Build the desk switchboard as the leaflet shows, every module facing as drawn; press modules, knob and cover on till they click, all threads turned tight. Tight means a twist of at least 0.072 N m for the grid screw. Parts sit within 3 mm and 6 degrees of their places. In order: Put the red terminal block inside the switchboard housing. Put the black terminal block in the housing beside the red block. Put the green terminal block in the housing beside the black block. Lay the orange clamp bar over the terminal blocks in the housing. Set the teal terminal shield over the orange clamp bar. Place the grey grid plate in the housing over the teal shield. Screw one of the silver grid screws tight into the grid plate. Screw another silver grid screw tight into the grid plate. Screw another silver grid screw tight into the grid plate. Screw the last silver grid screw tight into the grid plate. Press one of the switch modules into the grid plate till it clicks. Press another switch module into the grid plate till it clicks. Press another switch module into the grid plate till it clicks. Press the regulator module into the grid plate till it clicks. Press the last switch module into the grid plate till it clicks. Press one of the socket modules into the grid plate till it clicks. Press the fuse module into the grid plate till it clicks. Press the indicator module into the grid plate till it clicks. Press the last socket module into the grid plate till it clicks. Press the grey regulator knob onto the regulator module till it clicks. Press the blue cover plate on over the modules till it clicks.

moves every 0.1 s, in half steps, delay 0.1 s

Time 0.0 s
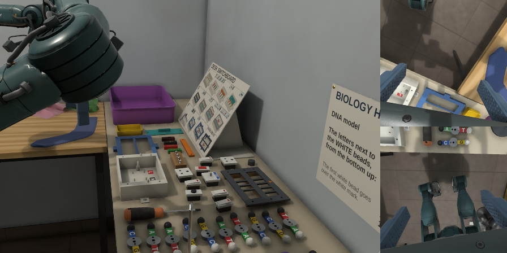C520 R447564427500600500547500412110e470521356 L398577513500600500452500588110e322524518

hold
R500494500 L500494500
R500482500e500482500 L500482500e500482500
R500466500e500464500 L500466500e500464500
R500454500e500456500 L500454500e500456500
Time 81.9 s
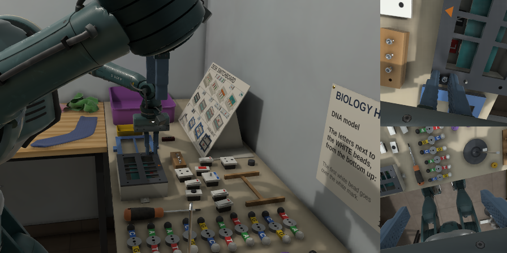C520 R488548420500600500523500403110e493505346 L474629524500600500406500467015e405555546

L500500500500382500500
L498500501500382500500
L500500500500382500500
L500500500498382501500
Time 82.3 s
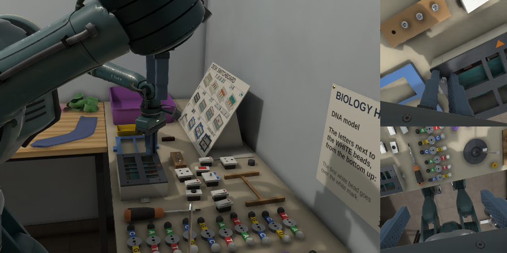C520 R488548420500600500523500403110e493505346 L474629524500600501467501406015e405555545

L502500499498384501500e504496501
L500500500501384502500
L500500500501382502500
L499500498498382501500
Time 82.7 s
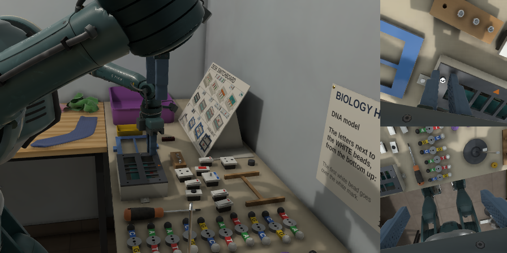C520 R488548420500600500523500403110e493505346 L474629524500600500553500415015e405555546

L500500500500382500500
L498500501500382500500
L500500500500382500500
L500500500499382502500
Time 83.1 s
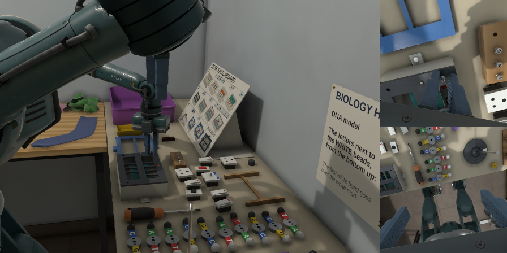C520 R488548420500600500523500403110e493505346 L474629524500600500599500488015e404556545

L502500499498384501500
L500500500500384500500
L500500500500410500500
L500500500500456500500
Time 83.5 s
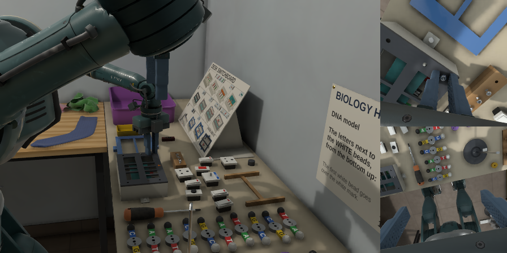C520 R488548420500600500523500403110e493505346 L474629524500600500571500570015e404558545

hold
hold
L500500500500500500485
hold
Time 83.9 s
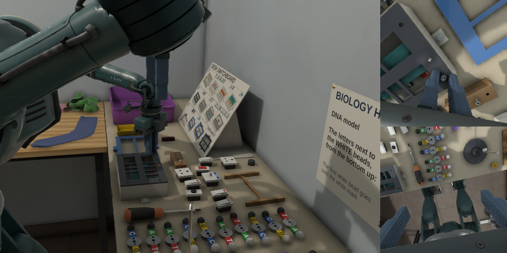C520 R488548420500600500523500403110e493505346 L474629524500600500556500583015e404558545

hold
hold
L501500502500510500500e502492501
L501500502500550500500
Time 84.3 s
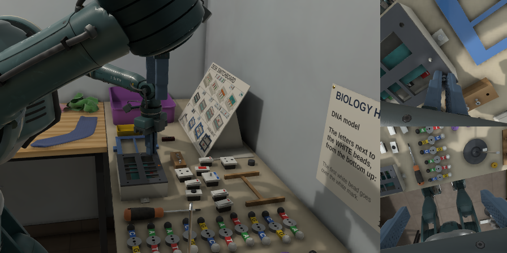C520 R488548420500600500523500403110e493505346 L474629524500600500556500583008e404558545

L501500502500594500500
L501500502500614500500
L501500502502618499500
L502500501501618498500
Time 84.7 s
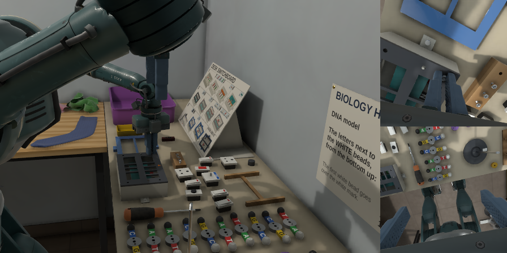C520 R488548420500600500523500403110e493505346 L474629524499600499593501537008e404557545

L503500503501618498500
L503500503501618498500
L503500503501618498500
L505500503501620498500e502490501
